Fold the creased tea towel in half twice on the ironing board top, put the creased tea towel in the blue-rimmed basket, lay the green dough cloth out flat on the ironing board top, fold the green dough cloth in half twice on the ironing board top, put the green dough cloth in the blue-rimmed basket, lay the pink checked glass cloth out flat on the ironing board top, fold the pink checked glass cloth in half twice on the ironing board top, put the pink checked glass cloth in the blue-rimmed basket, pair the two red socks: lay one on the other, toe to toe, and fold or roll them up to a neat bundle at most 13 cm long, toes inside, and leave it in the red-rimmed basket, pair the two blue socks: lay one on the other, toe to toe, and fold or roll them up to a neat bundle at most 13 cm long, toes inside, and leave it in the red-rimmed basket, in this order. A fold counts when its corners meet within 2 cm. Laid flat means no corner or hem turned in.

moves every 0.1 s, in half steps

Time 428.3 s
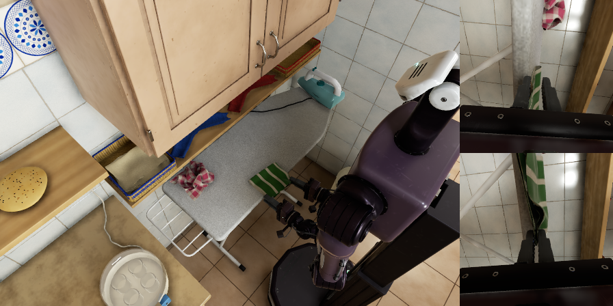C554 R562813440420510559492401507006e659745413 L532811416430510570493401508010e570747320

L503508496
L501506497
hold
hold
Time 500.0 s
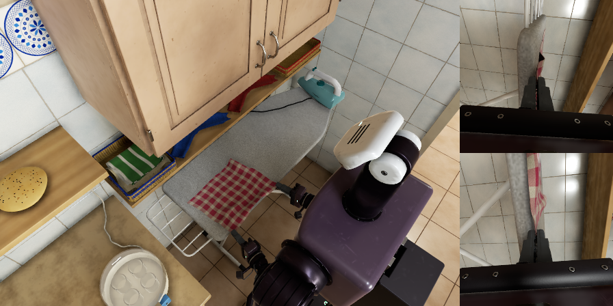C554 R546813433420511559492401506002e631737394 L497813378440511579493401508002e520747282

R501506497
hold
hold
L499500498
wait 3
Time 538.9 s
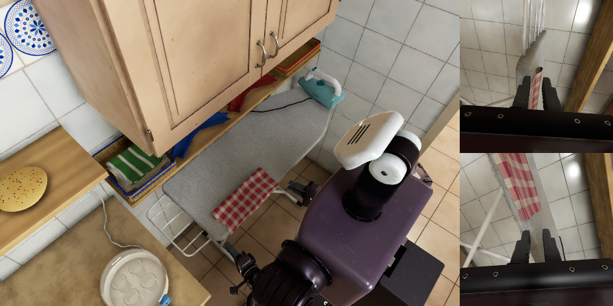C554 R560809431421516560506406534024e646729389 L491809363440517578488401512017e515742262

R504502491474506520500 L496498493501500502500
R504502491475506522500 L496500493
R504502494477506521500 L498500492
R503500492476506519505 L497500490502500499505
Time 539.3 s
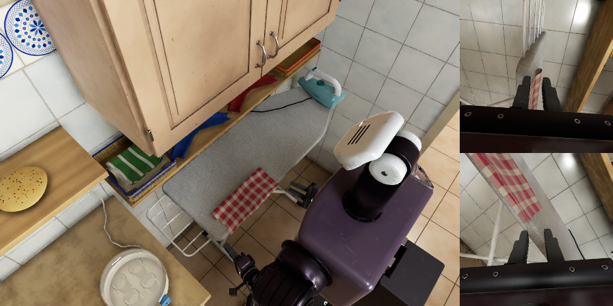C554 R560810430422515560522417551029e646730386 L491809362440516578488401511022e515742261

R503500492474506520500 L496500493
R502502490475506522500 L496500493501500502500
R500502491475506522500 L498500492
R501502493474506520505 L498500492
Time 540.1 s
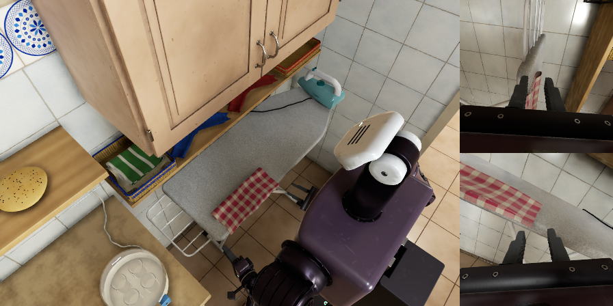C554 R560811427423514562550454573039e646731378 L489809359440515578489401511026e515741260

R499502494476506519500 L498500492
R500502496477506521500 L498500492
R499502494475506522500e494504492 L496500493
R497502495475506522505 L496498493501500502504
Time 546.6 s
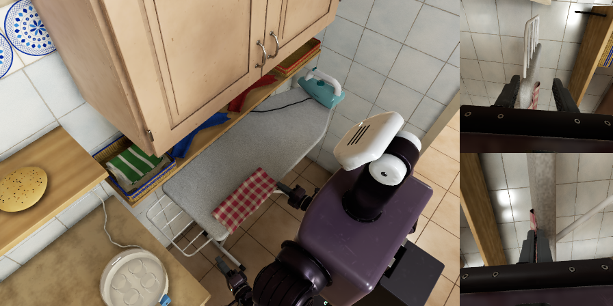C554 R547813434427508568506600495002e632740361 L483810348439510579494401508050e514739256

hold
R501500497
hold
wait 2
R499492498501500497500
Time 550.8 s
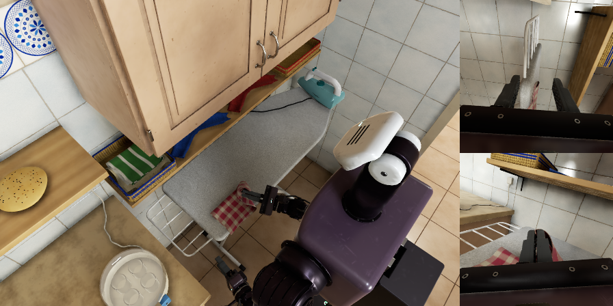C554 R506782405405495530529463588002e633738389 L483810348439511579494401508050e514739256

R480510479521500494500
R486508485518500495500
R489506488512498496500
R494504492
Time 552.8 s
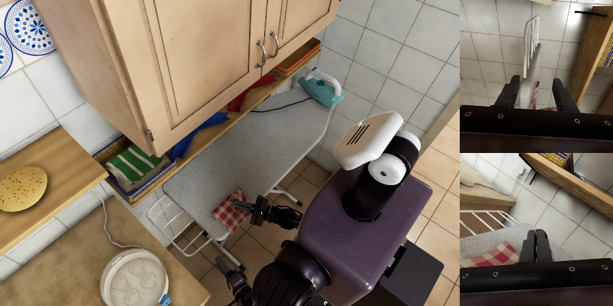C554 R497788398405498531526438574002e623743385 L483810348439511579494401508050e514739256

R479524477525508487500
R482524478524508486500
R486522480523508484500
R488522481520508483500
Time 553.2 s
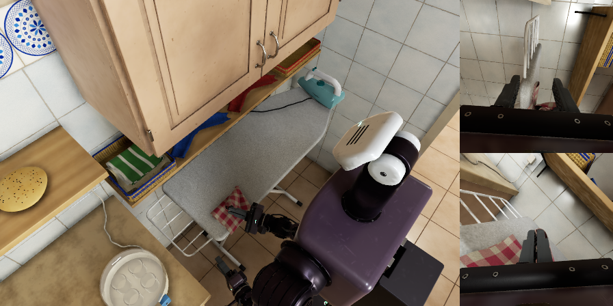C554 R493794393407502537522423559002e616745380 L483810348439510579494401508050e514739256

R488524481520508483500
R489524483520508481500
R492522484520508481500
R496520484520508481500
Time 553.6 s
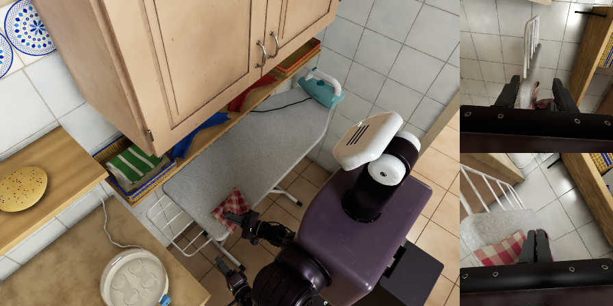C554 R490799389410509543513412545002e610747375 L483810348439511579494401508050e514739256

R498518483520506481500
R499518485518506478500
R501518484515508477500
R506516481516506478500
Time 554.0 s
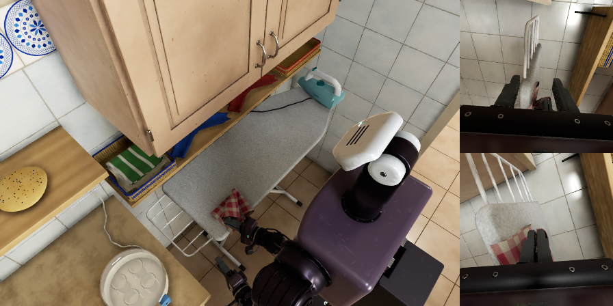C554 R489803386415517550500405532002e606747370 L483810348439510579494401508050e514739256

R511516481518506478500
R515516481518504478500
R517516480516502478500
R518514482513502482500
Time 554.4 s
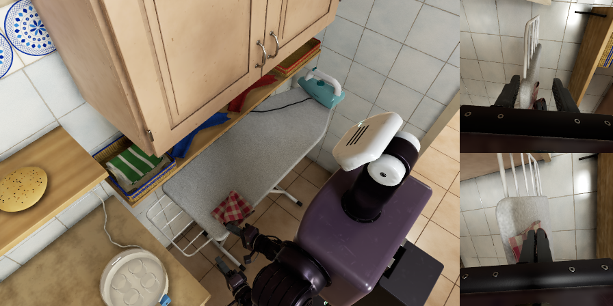C554 R492807381420524555484403519002e604747366 L483810348439510579494401508050e514739256

R515508486510502488500
R509504491506500495500
hold
R503498501
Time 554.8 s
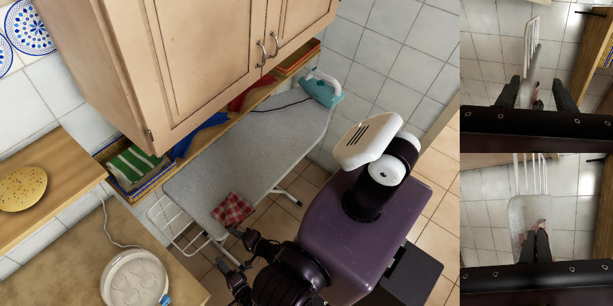C554 R494809379422526556479403515002e604747364 L483810348439510579494401508050e514739256

hold
hold
hold
hold
L498488501496502497500
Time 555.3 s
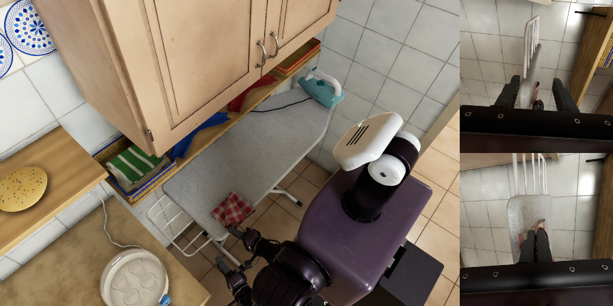C554 R494809379421526556479403515002e604747364 L483810348440511579493401509050e514739256

L495476503490506494500
L491466505487508491500
L488460506483510488500e431454461
L487454509478512487500e422442461
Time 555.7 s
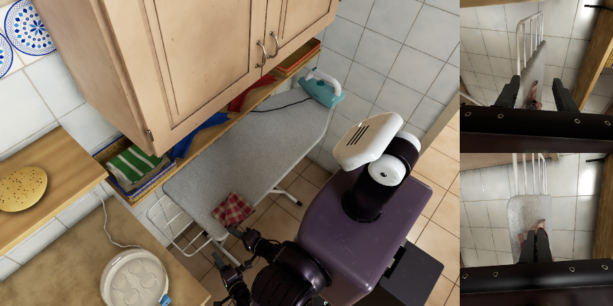C554 R494809379421526556479403515002e604747364 L480802349446525580487403521050e502732248

L486450512475514486500
L488452515477514485500
L488454517477514485494
L490464516475516486500
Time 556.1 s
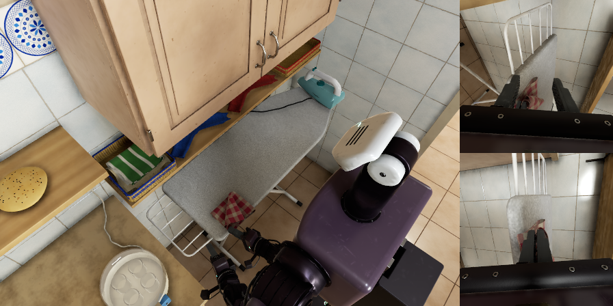C554 R494809379421526556479403515002e604747364 L476792353459546579479411541050e487718241

L489472519474518489500
L489476523475518490500
L491478527476520492500
L493480530475522495500
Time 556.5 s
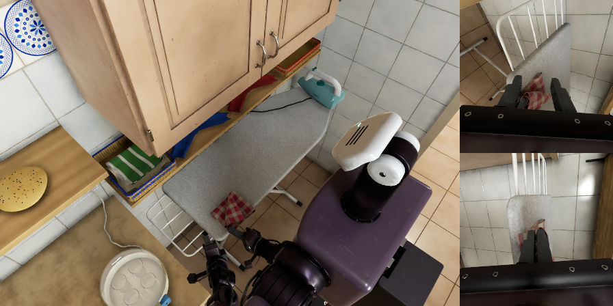C554 R494809379422526556479403515002e604747364 L474787358474563573481423561044e477707241

L495482534475522495500
L498484535475522495500
L499484534475522495500
L501488533473522496500
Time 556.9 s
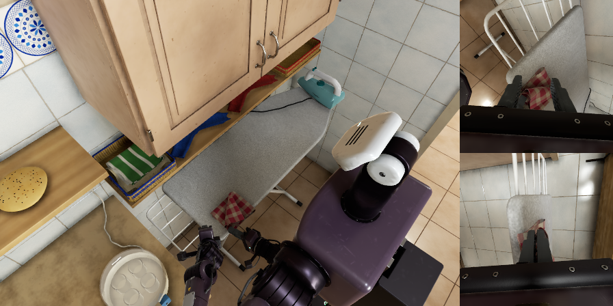C554 R494809379422526556479403515002e604747364 L472784366487577563490436576044e471707248

L504490534473522496500
L506492530475522495500
L509496527475522495500
L514498524474524498500
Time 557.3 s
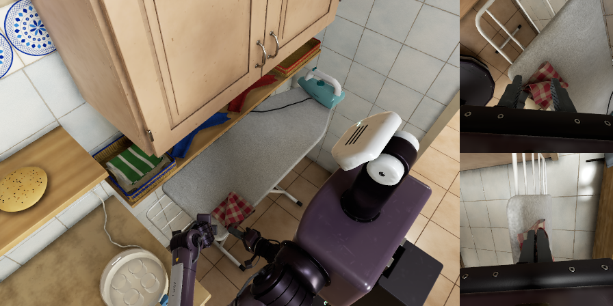C554 R494809379422526556479403515002e604747364 L473783373499588548502452588044e466713262

L520500521475524499500
L523502520479526502500
L529502521482528505500
L533504526483528506500
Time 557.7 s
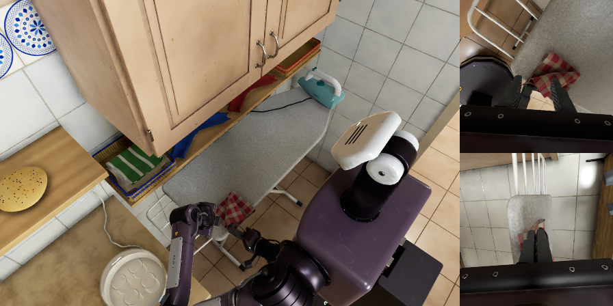C554 R494809379422526556479403515002e604747364 L478783378505594533522466592044e463717279

L535506529481528507500e491496588
L536508531481528507500e489484593
L538508530483528506500e493480591
L540510531483528506500e500478592
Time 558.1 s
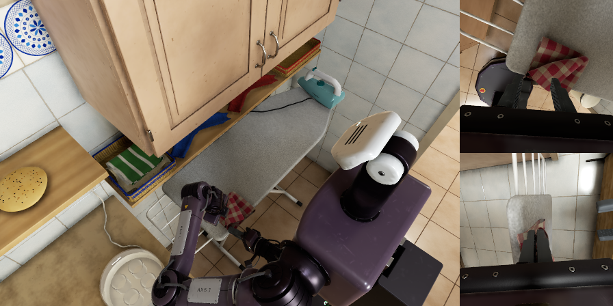C554 R494809379422526556479403515002e604747364 L486785385506598519543480588044e462714299

L540512531483526506500e508474595
L541512528483526506500e514472594
L540514525483526506500e520472588
L539522523488524506500e524474578
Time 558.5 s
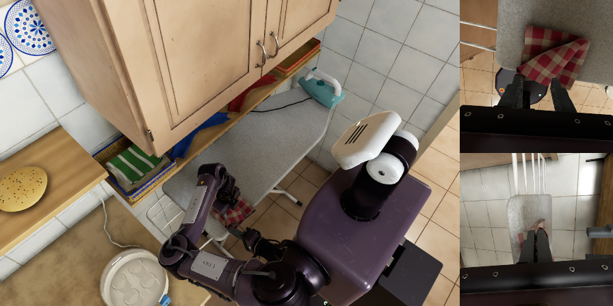C554 R494809379422526556479403515002e604747364 L494789391504600505561494579044e465709319

L540532520492518506500e524476564
L539540514496512505500e523480553
L534542510497510504500e525492541
L528536506499508503500e523502528
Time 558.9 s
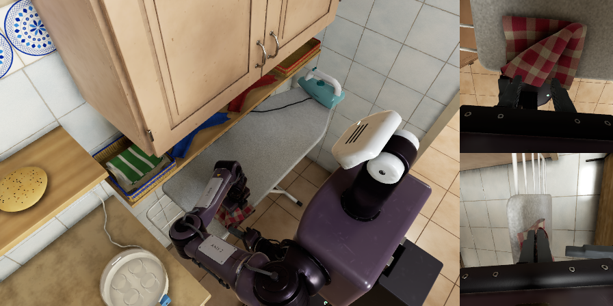C554 R494809379421526556479403515002e604747364 L502798394500600501568499573044e470705331

L521528503498506501500e521510519
L512514501498504501500
hold
L502498499
hold
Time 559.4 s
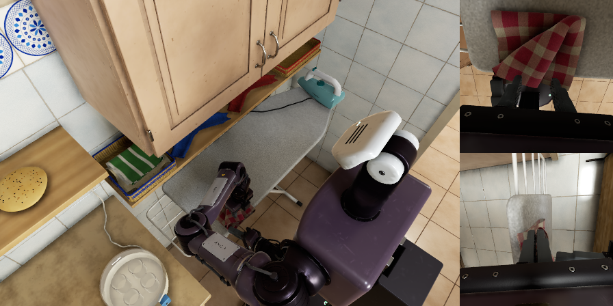C554 R494809379421526556479403515002e604747364 L504801395500600500570500571044e473706334

L503502496
L503512496
L502524495
L503528496
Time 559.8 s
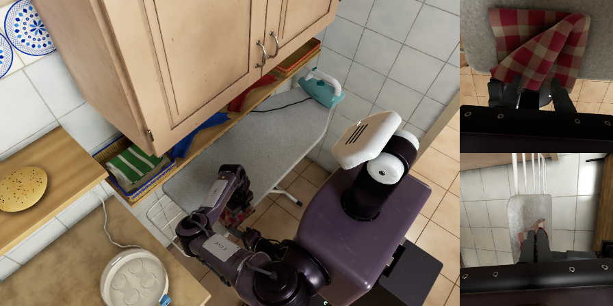C554 R494809379421526556479403515002e604747364 L504805394500600500570500571044e474707333

L503528496
L502524499
L502520499
L502514499
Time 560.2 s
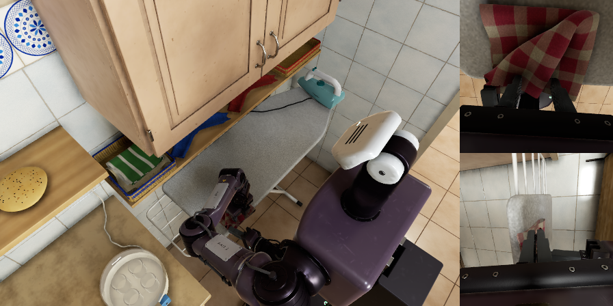C554 R494809379421526556479403515002e604747364 L504810394500600500570500571044e476710334

L501508497
L501504497
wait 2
L502498499500500500490
L502498499500500500490
L502500499502500499490
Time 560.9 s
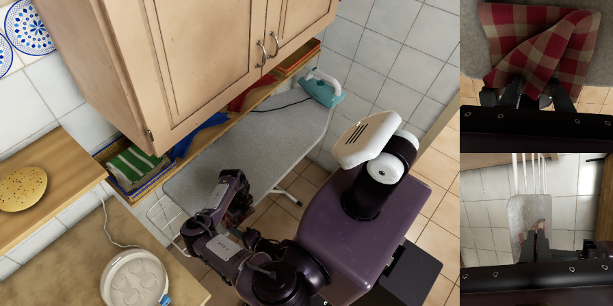C554 R494809379421526556479403515002e604747364 L504811394500600500570500571044e476710334

hold
hold
L502498499500500500494
hold
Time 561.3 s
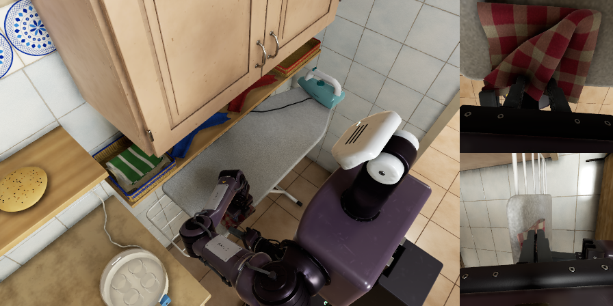C554 R494809379422526556479403515002e604747364 L504811394500600500570500571034e476710333

hold
hold
hold
L501498497500500500490
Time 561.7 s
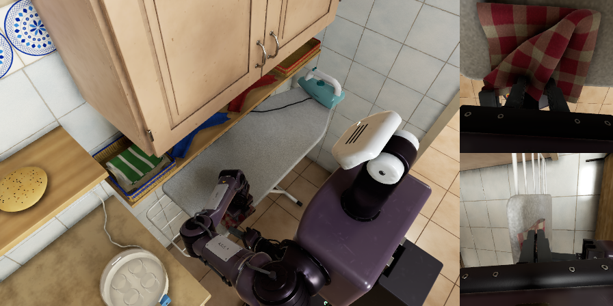C554 R494809379421526556479403515002e604747364 L504811394500600500570500571025e476710333

L501498497500500500490
L502500499500500500497
L502500499
hold
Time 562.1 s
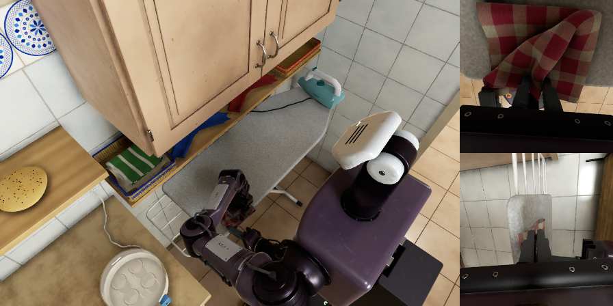C554 R494809379421526556479403515002e604747364 L504811394500600500570500571019e476710333

L501498497501500502491
hold
L502498499500500500500
hold
hold
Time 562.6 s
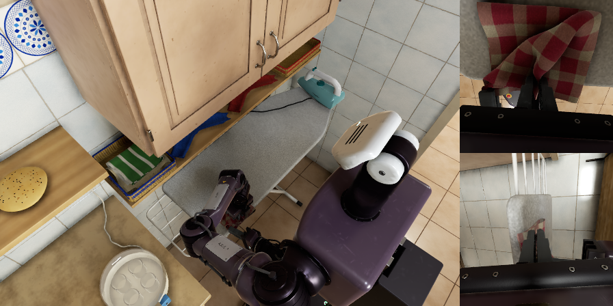C554 R494809379421526556479403515002e604747364 L504811394500600500570500571009e476710333

L500500500500500500495
L499500498500500500495
L501500497
hold
hold
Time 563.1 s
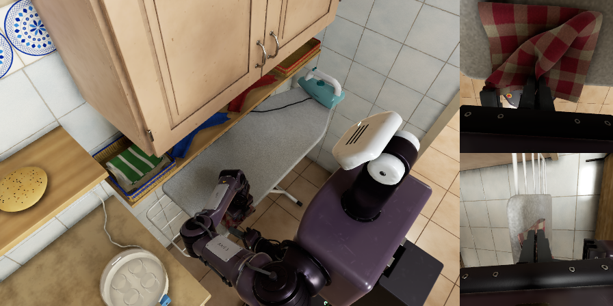C554 R494809379422526556479403515002e604747364 L504811394500600500570500571004e476710333

L500502500500500500490
hold
L503500501
hold
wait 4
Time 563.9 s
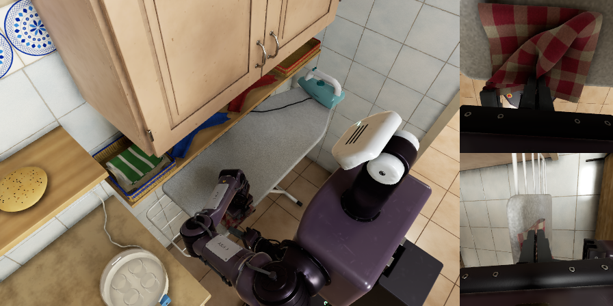C554 R494809379422526556479403515002e604747364 L504811394500600500570500571002e476710334

hold
L502492499500502500500
L501482502500504500500
L499474503502506499500
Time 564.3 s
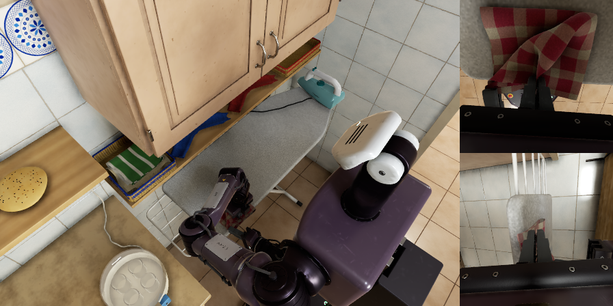C554 R494809379422526556479403515002e604747364 L504808395500600500572500570002e475709334

L499468503502508499500
L497464504500512500500
L494466505498514501500
L489468505500518500500
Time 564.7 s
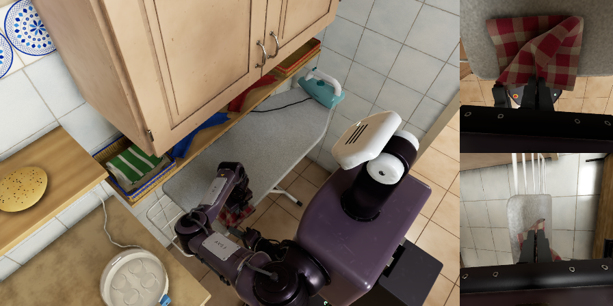C554 R494809379422526556479403515002e604747364 L502801396500600500578500562002e473706334

L487466505500522500500
L481470503500524500500
L477474503500524500500
L477482503500522500500
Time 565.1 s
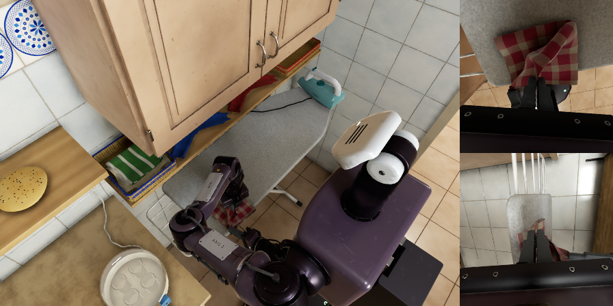C554 R494808380422525557479403515002e604747364 L497795397500600500588500548002e470701334

L477488503500522500500
L477496503502524499500
L475500504503524501500
L474502502501522502500
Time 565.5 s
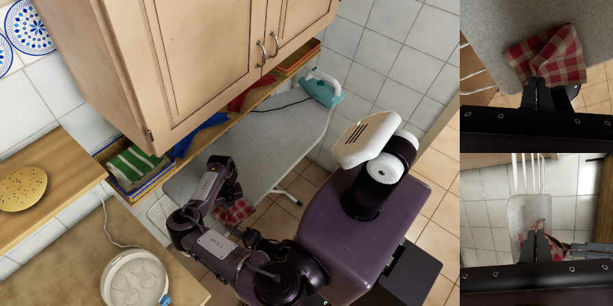C554 R494808379422525557479403515002e604747364 L492795398500600500595500531002e469698334

L473502500500522500500
L474502502500524500500
L474504502503524501500
L477510503503522501500
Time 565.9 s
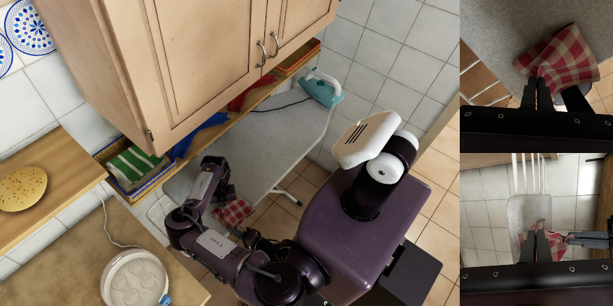C554 R494809380422526556479403515002e604747364 L485796398500600500599500513002e468696333

L479514502500522500500
L480520501500524500500
L480526501501522502500
L485524501501518502500
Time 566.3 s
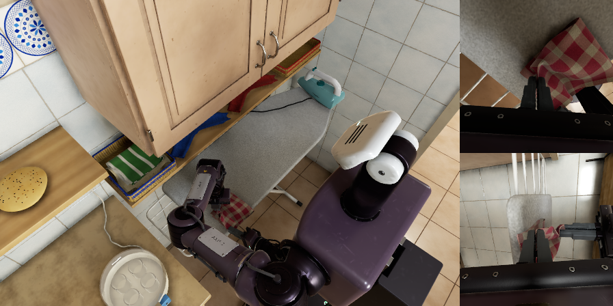C554 R494809380422526556479403515002e604747364 L481802398500600500600500496002e469697335

L491518500502512499500
L496510500502506499500
L499502498501502502500
hold
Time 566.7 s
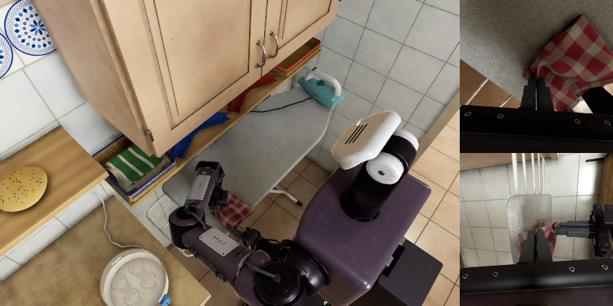C554 R494809380421526556479403515002e604747364 L480804398500600500600500492002e470698335

hold
hold
hold
L494502501
L489506501500500500510
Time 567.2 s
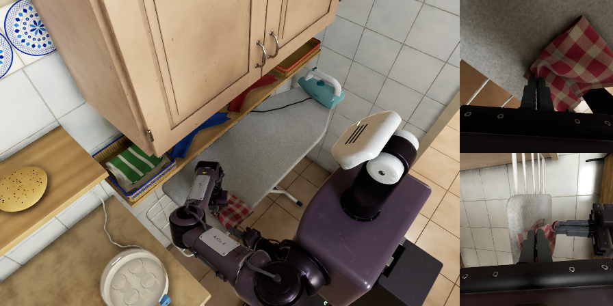C554 R494809380421525556479403515002e604747364 L479804399500600500600500492002e470698335

L489506501
L487500502503500501524
L488498499
L490496498500500500511
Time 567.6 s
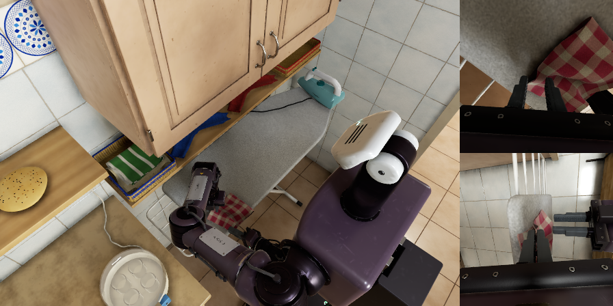C554 R494809379421526556479403515002e604747364 L476805399500600500600500492033e470698335

L491496500
L494494501
L495484498
L496474497500500500504
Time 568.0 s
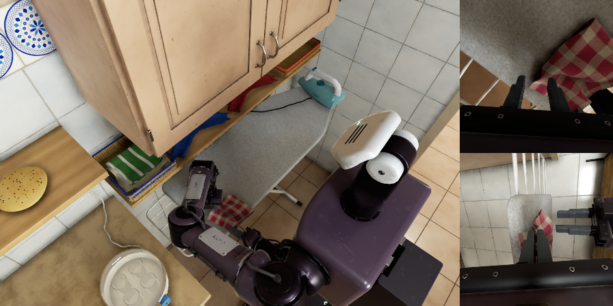C554 R494809379421526556479403515002e604747364 L474802399500600500600500492038e469697335

L498464492
L499460489
L501474493
hold
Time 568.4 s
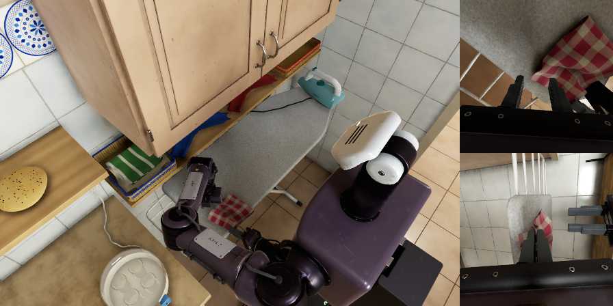C554 R494809379421526556479403515002e604747364 L474796398500600500600500492038e466693333

L502498499
hold
hold
L501496497500494500500
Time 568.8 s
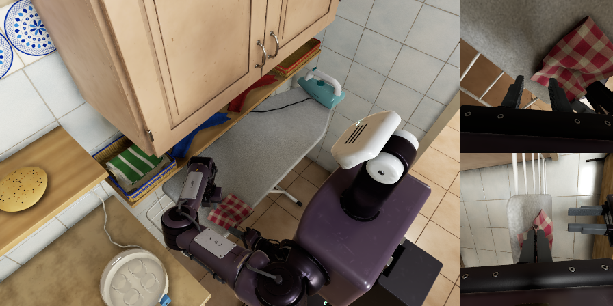C554 R494809379421526556479403515002e604747364 L474796398500600500600500493038e466693333

L499492494502490499500
R502500499 L497490490503486496500
L496488488502482495500
L495488487502476495500
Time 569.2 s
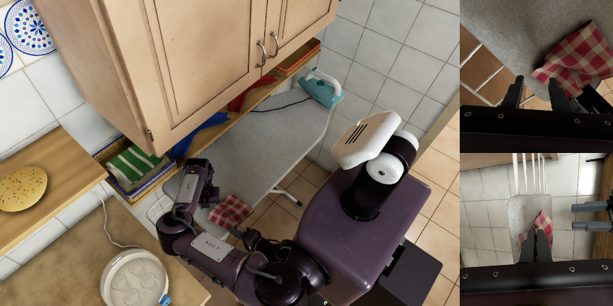C554 R494809379421526556479403515002e604747364 L473794396503600502600497505038e463693329

R504498498 L495486487502474495500
L496484484501472493500
R504500498 L495484482501470493500
L497486481501468493500
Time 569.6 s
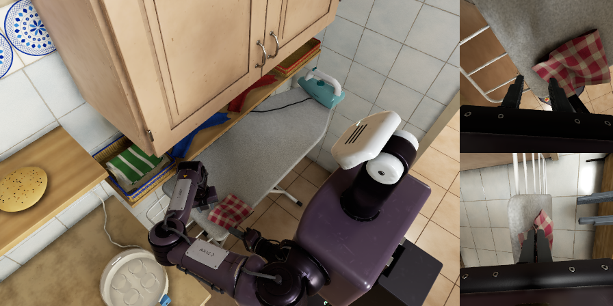C554 R494809379421526556479403515002e604747364 L471791393508600504596492527038e460693323

L497486481503468492500
R504500500499500498500 L497486481503470492500
L497488481503470492504
L497490481503468492500
